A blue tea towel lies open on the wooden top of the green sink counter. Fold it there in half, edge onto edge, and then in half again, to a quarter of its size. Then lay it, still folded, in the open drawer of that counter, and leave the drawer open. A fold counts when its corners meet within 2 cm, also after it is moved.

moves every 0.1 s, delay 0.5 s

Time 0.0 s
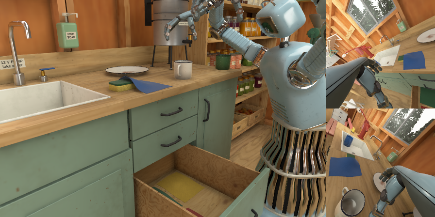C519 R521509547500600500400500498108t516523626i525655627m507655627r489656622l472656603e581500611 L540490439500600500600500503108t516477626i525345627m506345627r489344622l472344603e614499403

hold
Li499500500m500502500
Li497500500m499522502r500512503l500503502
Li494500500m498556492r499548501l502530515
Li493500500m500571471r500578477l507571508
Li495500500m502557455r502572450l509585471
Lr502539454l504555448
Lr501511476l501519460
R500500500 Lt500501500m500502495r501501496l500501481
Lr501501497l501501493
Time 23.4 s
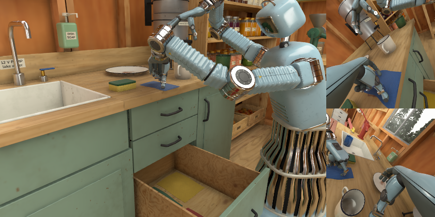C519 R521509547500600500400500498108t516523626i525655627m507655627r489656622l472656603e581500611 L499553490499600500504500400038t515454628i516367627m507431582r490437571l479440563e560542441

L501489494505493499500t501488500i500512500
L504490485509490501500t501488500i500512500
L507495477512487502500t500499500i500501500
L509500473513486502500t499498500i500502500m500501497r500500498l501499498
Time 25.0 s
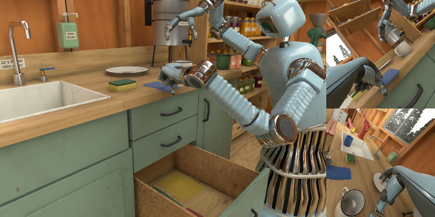C519 R521509547500600500400500498108t516523626i525655627m507655627r489656622l472656603e581500610 L506553474476586544540551424018t517442628i516383628m507431582r491437572l479439563e586574416

L496504505507493506500t499495499i500506500
L498501503504496504500t499490501i500512500
L500499501t499489499i500512500
L501497500t499490498i500505500
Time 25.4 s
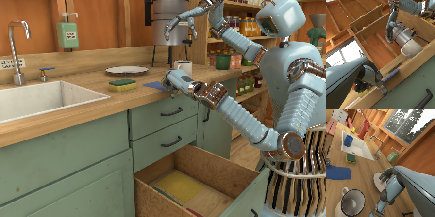C519 R521509547500600500400500498108t516523626i525655627m507655627r489656622l472656603e581500610 L505556475459573555544569442017t517440628i516383627m507431582r491437572l480439563e596590420

Li500504500
L501498500
L501497500
L501497499
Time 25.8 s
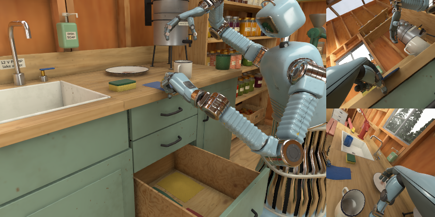C519 R521509547500600500400500498108t516523626i525655627m507655627r489656622l472656603e581500610 L503557476448564557543577453006t517433628i516391627m506431582r491437572l480439563e601599427

L501498499i500505500
L501498499t499501502
L501497500t499505501i501505500
L501497500i501505500
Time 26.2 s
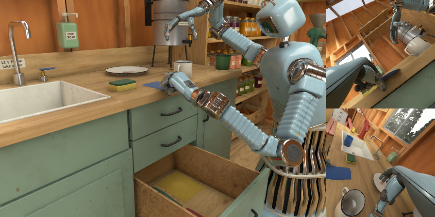C519 R521509547500600500400500497108t516523626i525655627m507655627r489656622l472656603e581500610 L504556476448564557543577453000t517428626i516394628m507431581r491437572l480439563e601598427

L501498499i500505500
L501498499i500505500
L501498499i500505500
Li501506500
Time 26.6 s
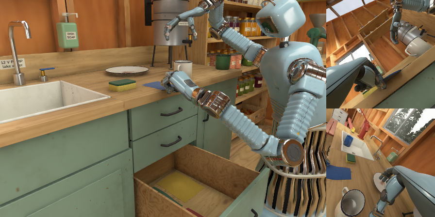C519 R521509547500600500400500498108t516523626i525655627m507655627r489656622l472656603e581500610 L504555476449564557543577453000t518425627i517397628m506433582r491437572l480439563e601598426

Li501506500
Li501506500
Li501506500
Lt499491498i500503499m500499498r500500499l501500499
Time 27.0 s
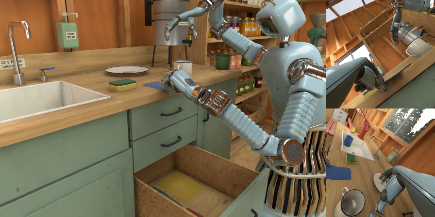C519 R521509547500600500400500498108t516523626i525655627m507655627r489656622l472656603e581500610 L504554476448564557543577453000t517430628i517401628m507433582r491437572l480439563e601598426

Li500503498m500500497r500500496l500500497
Li500504498m501501496l501500496
Lm501501496r500500496
L500500500499500499500m500501496r500500497l501500497
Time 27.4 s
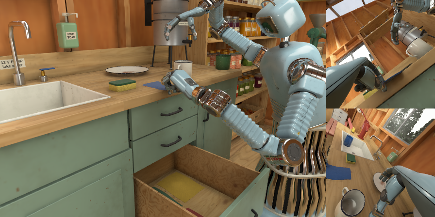C519 R521509547500600500400500498108t516523626i525655627m507655627r489656622l472656603e581500610 L504554475448564557543577453000t517431628i518406628m507432582r491437572l480439563e601597426

L499497501496500496500m500501496r499500497
L498493503492500493500m500501496
L497490504489501490500m500501496
L497488505488501489500r500499499
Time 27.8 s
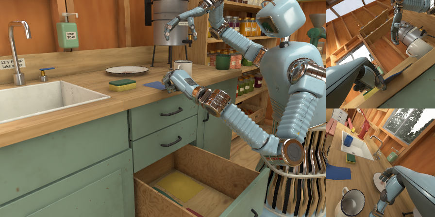C519 R521509547500600500400500498108t516523626i525655627m507655627r489656622l472656603e581500610 L504553476448564557543577453000t517426627i518405628m507430580r491437568l479439559e601597426

L496488505487500488500
L495488505486499488500l501500499
L495489506486500489500
L495490507487500489500
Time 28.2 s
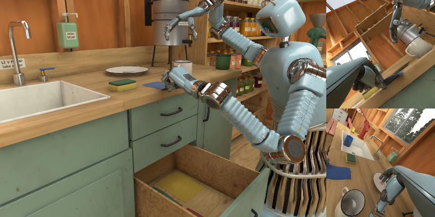C519 R521509547500600500400500498108t516523626i525655627m507655627r489656622l472656603e581500610 L504552476454572552548570447000t517425627i518406628m507429579r490438565l479439557e599593422

L494491507487500488500
L494491507487500488500
L493491507487500489500m500502496
L492491508487500489500
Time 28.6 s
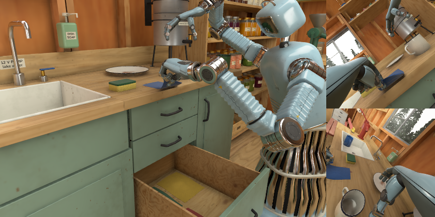C519 R521509547500600500400500498108t516523626i525655627m507655627r489656622l472656603e581500610 L502548478468588536559548435000t518425627i518406628m507429578r491437565l479439556e590576414

L489491513487500488500
L485490518487500488500
L481490521486500489500
L480491522487500490500
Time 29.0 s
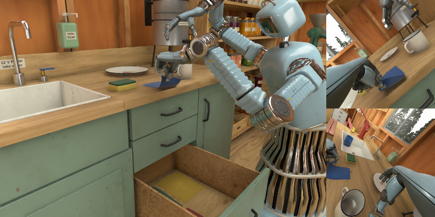C519 R521509547500600500400500498108t516523626i525655627m507655627r489656622l472656603e581500610 L500545480485597518565523427000t518425627i518406627m507429578r491437565l479439556e580559415

L479498523490499493500
L479506524494499496500
L479513523497500499500
L481516521
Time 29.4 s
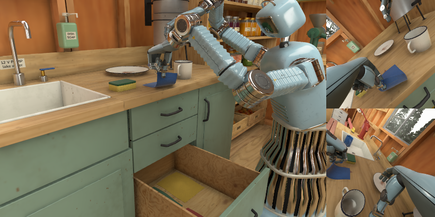C519 R521509547500600500400500498108t516523626i525655627m507655627r489656622l472656603e581500610 L495541485504600498566496425000t517425627i518407627m507430577r491437565l479439556e568543425

R501499500 L486516515502500503500
L491514509503500504500
L496509504
L499503502
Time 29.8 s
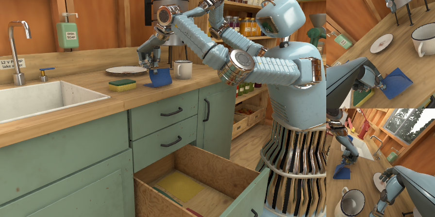C519 R521509547500600500400500498108t516523626i525655627m507655627r489656622l472656603e581500610 L487542494515598485565479427000t517425627i518407627m507430577r491437565l479439556e559530444

L500500501501500501500
L500500500
R500500500
hold
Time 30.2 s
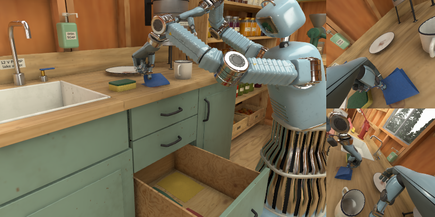C519 R521509547500600500400500498108t516523626i525655627m507655627r489656622l472656603e581500610 L481548500512598487566482427000t517425627i518407627m507430577r491437565l479439556e557532450

hold
hold
hold
L500500501i500502500
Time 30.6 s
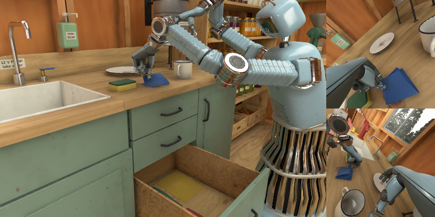C519 R521509547500600500400500497108t516523626i525655627m507655627r489656622l472656603e581500610 L481548500511599487566483427000t517425627i518407627m507430577r491437565l479439556e557533450

L499500502t499504501i499492501m501502499r499500502l501500502
L499499503t499514502i498476501m500501501r500500503l501501504
L499498502t499522501i498471500m500500502r499499504l501501505
L499498502501500501500t499516500i499475499m500500502r500500503
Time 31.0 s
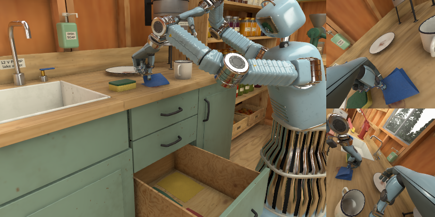C519 R521509547500600500400500498108t516523626i525655627m507655627r489656622l472656603e581500610 L481548500511599488566483427000t517425627i518407627m507430577r491437565l479439556e557533449

L499497502r500500503l501500502
L499495502502500502500t499505499m500501501r500500502l501500502
L501493502504500503500t499503499m500501501
L511492502506502504500
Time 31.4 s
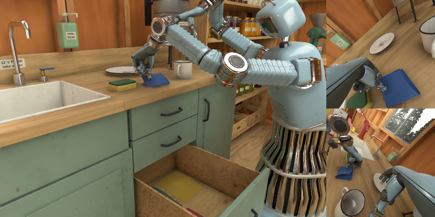C519 R521509547500600500400500498108t516523626i525655627m507655627r489656622l472656603e581500610 L481548501511599488566483427008t517435629i517390629m507430578r491437567l479439559e557533450

L521491502507504505500
L530493504506506505500m500501501
L534497505505508504500
L530502505503509502500
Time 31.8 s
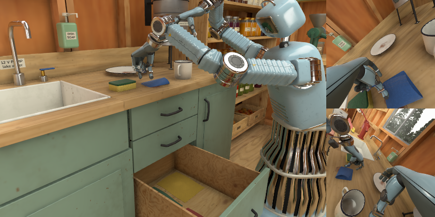C519 R521509547500600500400500498108t516523626i525655627m507655627r489656622l472656603e581500610 L480547502509599490566487426033t517450628i516372628m507429579r491437571l479440563e557532451

L523505505501508500500m501501501e505509489
L513504503
L505501501500502499500
Lm500501501
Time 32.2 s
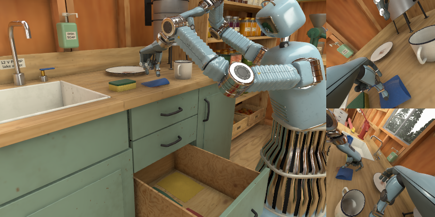C519 R521509547500600500400500497108t516523626i525655627m507655627r489656622l472656603e581500610 L489544504501600499562498421034t516451628i516372628m506430580r491437571l479440563e559539442

hold
hold
L499502502495500497500i500499500
L497505504490499493500
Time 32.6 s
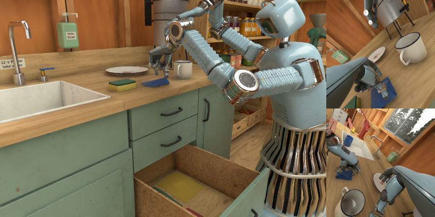C519 R521509547500600500400500498108t516523626i525655627m507655627r489656622l472656603e581500610 L497545506500600500555500416033t517451628i516372628m507430581r491437571l479440563e562544436

L496507505487499491500
L497507505485499491500t499501500
L498507504486499492500
L498506503490500494500t499500500
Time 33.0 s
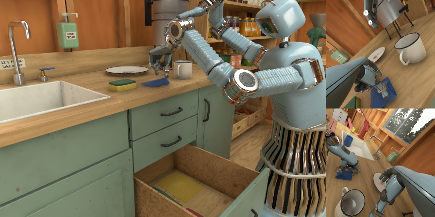C519 R521509547500600500400500498108t516523626i525655627m507655627r489656622l472656603e581500610 L497545505501600499554499416033t517451628i516372628m507430582r491437571l479440563e561544436

L499505502497500498500t500497500i500502500m500501498r500500499l501499498
L500504501503499503500t500495500i500504500m500501500r500500501l501499500
L500504500506500505500t500495500i500504500
L500505499508500505500t499498500i500503500m500501500r499500500
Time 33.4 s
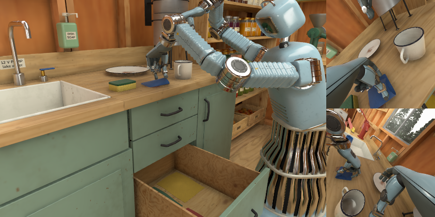C519 R521509547500600500400500498108t516523626i525655627m507655627r489656622l472656603e581500610 L496548507514597480553475419034t516451628i516371628m507431582r491437571l479440563e558536446

L501505499508500505500t500493500i501509500m500501497r500500497l500500497
L501504499508500505500t499496499i500504500m501500500r500500499l501500500
L501505499508500505500t500496499m500500501r500500501l501500501
L501504499508500505500t499498500i500504500m500501500r500500501l501500501
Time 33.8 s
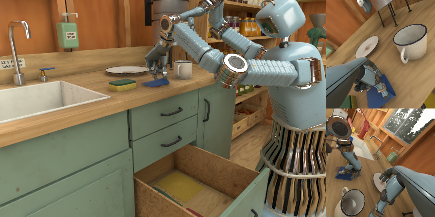C519 R521509547500600500400500498108t516523626i525655627m507655627r489656622l472656603e581500610 L496550508515596477554473420030t517449628i516374627m507431581r491437572l480439562e557534450

L501505499508501505500t499493500i501511500m500502496r500500497l500500497
L501505499508501505500t499491500i501512499l501500496
L501504499505500503500t499493500i500507500m500501496r500500496
Lt500494499m501501496r500500496l501500497
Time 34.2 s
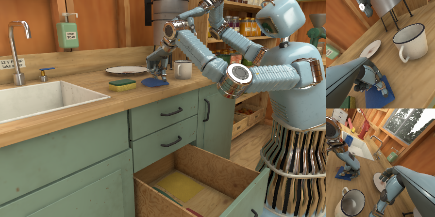C519 R521509547500600500400500497108t516523626i525655627m507655627r489656622l472656603e581500610 L495552508507599489555487418022t517444628i517382627m507430581r491437571l479439562e559541443

L499506500r499500496l501500497
L499505500t500496499i499500500m501501496r499500496l500500497
Lm500501496l500500497
L500505501m500501496r500499498l501500499
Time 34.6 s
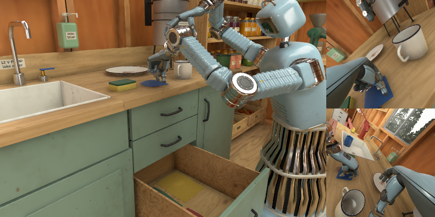C519 R521509547500600500400500497108t516523626i525655627m507655627r489656622l472656603e581500610 L496552508500600500555500416012t517440628i517392626m507430580r491437569l480439559e561548438

L500505500r500499501l501500501
Lt499498500m501502498r500499502l501501503
Lm501502499r499499503l501501503
L500503500t499499500i501500500l501500502
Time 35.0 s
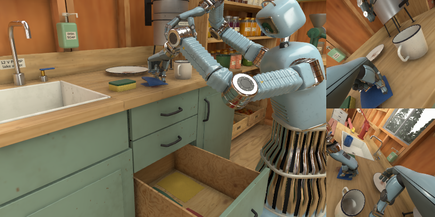C519 R521509547500600500400500498108t516523626i525655627m507655627r489656622l472656603e581500610 L495552508500600500555500417010t518438627i516392627m507430578r491438564l479439556e561548437

L500498500t499502500i501494501m500501501r500500503l501500502
L500493500t499508501i500487501m500500502r500500503l501501503
L501488500t499510501i500486500m500499503r500500503l501501504
L501485499m500499503r500500503l501500502
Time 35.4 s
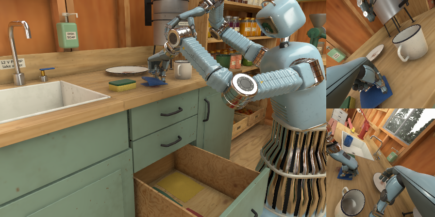C519 R521509547500600500400500498108t516523626i525655627m507655627r489656622l472656603e581500610 L495552508500600500555500416010t517437627i516391627m507431577r491437565l479439557e561548438

L501485499l501499502
L500488500
L500493500
R501500501 L501498500
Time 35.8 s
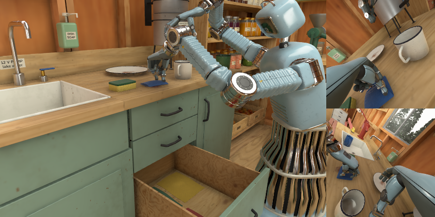C519 R521509547500600500400500498108t516523626i525655627m507655627r489656622l472656603e581500610 L495550508500600500555500416019t518442628i516381628m506432579r491437569l479440560e561547438

hold
hold
L498500498500494500500
R500500500 L496500495500488500500
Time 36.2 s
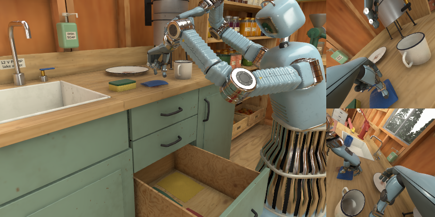C519 R521509547500600500400500497108t516523626i525655627m507655627r489656622l472656603e581500610 L495545508500600500555500417028t517447628i516375627m506431581r491437571l480439563e560544439

L495500493500484500500
L495501493500482500500
L494501493500481500500
L494501493500481500500
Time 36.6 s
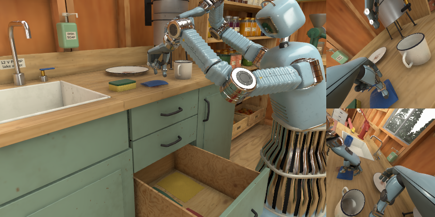C519 R521509547500600500400500497108t516523626i525655627m507655627r489656622l472656603e581500610 L495545508500600500556500417028t517447628i516375627m506431581r491437571l480439563e560543439

L495501493500482500500
L495501492500482500500
L494500492500481500500
L494501493500481500500
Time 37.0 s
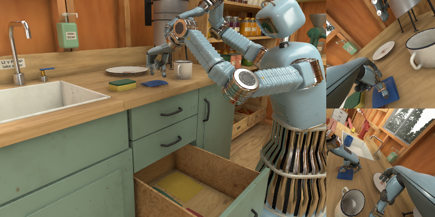C519 R521509547500600500400500497108t516523626i525655627m507655627r489656622l472656603e581500610 L493545505500600500575500434028t517447628i516375627m506431581r491437571l480439563e561544436

L494501493500482500500e498493505
L495502494499482500500
L496507496499485500500
L496514500500489500500
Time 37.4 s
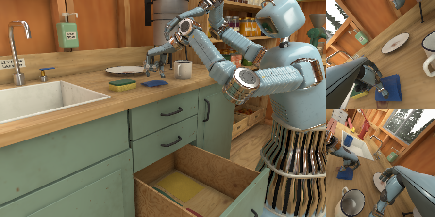C519 R521509547500600500400500498108t516523626i525655627m507655627r489656622l472656603e581500610 L490546502500600501590500457028t517447628i516375627m506431581r491437571l480439563e562543436

R500500499 L497517503
L500515505
L502509502500505500500
L504505500500510500500
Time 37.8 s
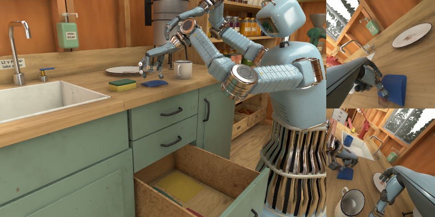C519 R521509547500600500400500498108t516523626i525655627m507655627r489656622l472656603e581500611 L488546499500600501599500484028t517447628i516375627m506431581r491437571l480439563e561540438

L506505498499515500500
L507505497499518500500t499501499
L508505496500519500500
L508504495500519500500
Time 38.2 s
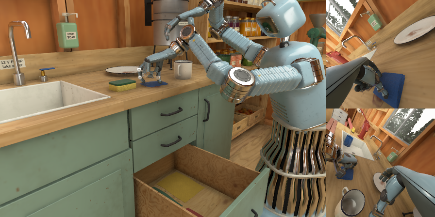C519 R521509547500600500400500497108t516523626i525655627m507655627r489656622l472656603e581500610 L487552500500600501599500490028t516447628i516375627m506431581r491437571l480439563e560543440

R500499500 L507504495500519500500t499502499
L507503496500519500500t499503499
L508503496500519500500t498503500
L508503497500519500500
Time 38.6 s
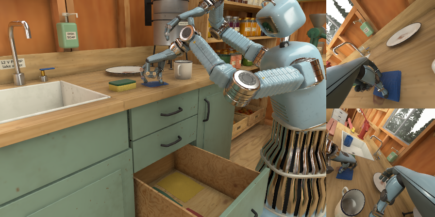C519 R521509547500600500400500498108t516523626i525655627m507655627r489656622l472656603e581500611 L489552500500600500595500468027t517446628i516375627m506431581r491437571l480439563e562545435

L508502497500519499500t499502500
R500500500 L508502496500520499500
L508503496500520499500t500499500i500503501
L507502497499519499500
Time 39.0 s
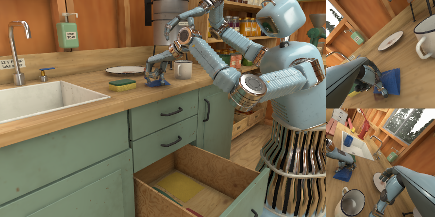C519 R521509547500600500400500497108t516523626i525655627m507655627r489656622l472656603e581500611 L492553498499600500582501443027t517445628i516373627m506430581r491437571l480439563e565547430

L507502497499519499500
L508503497499519499500
L508503496499519500500i501503501
L508503496499520500500
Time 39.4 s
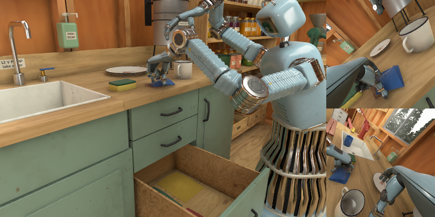C519 R521509547500600500400500498108t516523626i525655627m507655627r489656622l472656603e581500611 L495553496499600501563501423029t516448628i516373627m506431582r491437571l480439563e566548429

L508503496499520499500
L509503495499519499500
L512503491499516499500
L514503488499513500500
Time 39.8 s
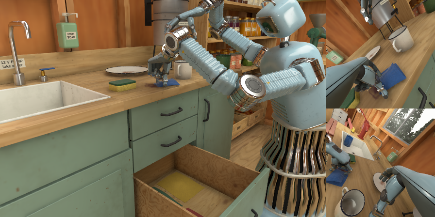C519 R521509547500600500400500498108t516523626i525655627m507655627r489656622l472656603e581500611 L498553495499600501540501408028t516447628i516374627m506431582r491437571l480439563e565548431

L510503491
L504503496499503499500i501502501
hold
L501503499i501501501
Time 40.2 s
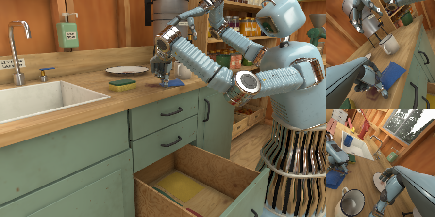C519 R521509547500600500400500498108t516523626i525655627m507655627r489656622l472656603e581500611 L501553493499600502513502401028t516447628i516375627m506431582r491437571l480439563e562545435

L501501499
L501492499499499500500
L501482500499497500500t500494499i500507500
L502478501499492500500t500488499i499511499
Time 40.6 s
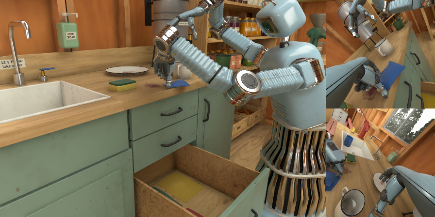C519 R521509547500600500400500497108t516523626i525655627m507655627r489656622l472656603e581500610 L504553491500600502505502400028t516447628i516375627m506431582r491437571l480439563e562545435

L503482503500487500500t500496500i499501500
L503490503501484500500t499496500i500504500m501501499r500500499l500500499e509503482
L503495503501483500500t499495499i500505500m501501500r499500500l501500500
L504497504501483501500t499496499i500505499l501500500
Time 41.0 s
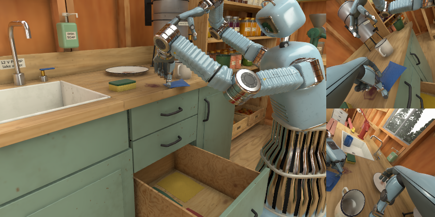C519 R521509547500600500400500497108t516523626i525655627m507655627r489656622l472656603e581500610 L504550490500600501506501400027t516447628i517376628m506431582r491437571l480439563e562544435

L504496505501483501500t499496499i500502500m500501500
R501500500 L504497505501483500500t499498500i500503500m500502499r500500499l501500499
L504498505501482500500m500501498r500500498l501500498
L503500504501482500500i500501500m500502498l501500499
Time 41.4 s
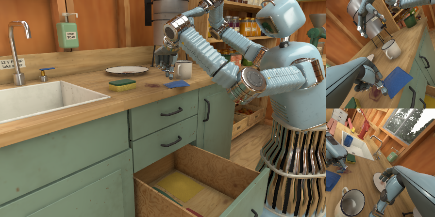C519 R521509547500600500400500498108t516523626i525655627m507655627r489656622l472656603e581500610 L505544491500600501526501403016t517439628i516384628m507430581r491437571l479439562e564542431

L503501504501483500500t499501500i500497500m500501500r500499500l501500500
L504503505501483500500i500496500r500499502l501500501
L504504505500482500500t499501500i500496500
L504504504500482500500i500498500r500500501
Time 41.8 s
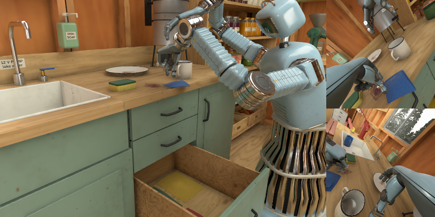C519 R521509547500600500400500497108t516523626i525655627m507655627r489656622l472656603e581500610 L507543494499600501550502414010t517436627i516389627m507430581r490437571l479439562e568544425

L503503504501483501500
L503503505501483501500
L503503505500483500500
L503502504500486500500
